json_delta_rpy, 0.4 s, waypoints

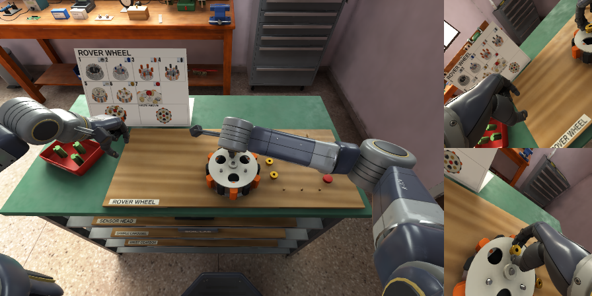R 519 -34 96, 0 0 -100, 98 -19 0, 18, tips 13 30 124, 24 62 125, 6 64 125, -10 43 56, -22 42 51. L 474 296 173, 0 0 -100, -96 26 0, 23, tips 15 -20 125, 15 -73 126, 7 -44 74, -10 -40 66, -21 -39 60. Base. Head 0 52. Camera 109 2 638, 61 0 -79, 0 -100 0

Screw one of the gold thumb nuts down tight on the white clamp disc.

{"right": {"position": {"x": -0.6, "y": -1.6, "z": -1.0}, "rotation": {"roll": -0.2, "pitch": 0.2, "yaw": 36.0}, "grip": 0.30, "thumb": {"thumb_x": -0.2, "thumb_y": -6.0, "thumb_z": 0.2}, "index": {"index_x": 0.2, "index_y": 6.2, "index_z": 0.0}, "middle": {"middle_x": 0.2, "middle_y": 4.5, "middle_z": -0.1}, "ring": {"ring_x": 0.0, "ring_y": -1.0, "ring_z": 1.0}, "little": {"little_x": 0.8, "little_y": -0.8, "little_z": 0.8}}, "left": {"position": {"x": -0.1, "y": -0.6, "z": 0.2}, "thumb": {"thumb_x": 0.1, "thumb_y": -0.1, "thumb_z": 0.0}, "index": {"index_x": -0.4, "index_y": 0.3, "index_z": 0.1}, "middle": {"middle_x": -0.1, "middle_y": 0.6, "middle_z": -0.1}, "ring": {"ring_x": 0.0, "ring_y": 0.0, "ring_z": -0.4}, "little": {"little_x": 0.5, "little_y": -0.1, "little_z": 0.1}}, "base": {"forward": -0.1, "left": -0.1, "turn_left": 0.0}, "head": {"pan": 0.1, "tilt": 0.0}}
